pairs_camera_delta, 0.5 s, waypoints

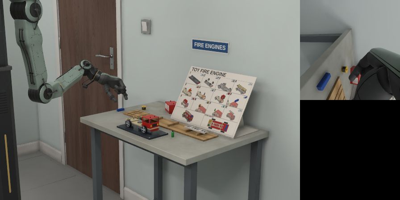R -165 -9 2433, 49 78 -38, 76 -18 62, 34, tips 19 19 149, 20 92 150, 8 52 90, -13 48 80. Base. Camera 648, 0 -97 -24

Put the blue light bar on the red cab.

position x=-4 y=+14 z=+14 rotation rx=-1.6 ry=+0.3 rz=-1.4 thumb thumb_x=+0 thumb_y=+0 thumb_z=+0 index index_x=+0 index_y=+0 index_z=+0 middle middle_x=+0 middle_y=+0 middle_z=+0 ring ring_x=+0 ring_y=+0 ring_z=+0
